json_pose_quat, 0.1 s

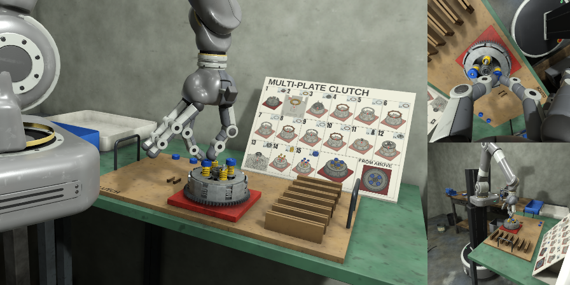R 462 50 131, 0 0 -100, -95 33 0, 2, tips 0 -14 176, 30 124 157, 0 11 178, -30 122 160. Camera -69 -545 360, 66 71 -25, 74 -66 7
{"arm": {"position": [0.462, 0.050, 0.131], "rotation": [0.000, -0.581, 0.814, -0.001], "gripper": 0.002, "thumb": [0.000, -0.014, 0.176], "index": [0.030, 0.124, 0.157], "middle": [0.000, 0.011, 0.178], "ring": [-0.030, 0.122, 0.160]}}

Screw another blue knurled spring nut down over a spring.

{"arm": {"position": [0.461, 0.050, 0.130], "rotation": [0.000, -0.580, 0.815, 0.000], "gripper": 0.000, "thumb": [0.000, -0.010, 0.176], "index": [0.030, 0.125, 0.157], "middle": [0.000, 0.007, 0.178], "ring": [-0.030, 0.125, 0.156]}}
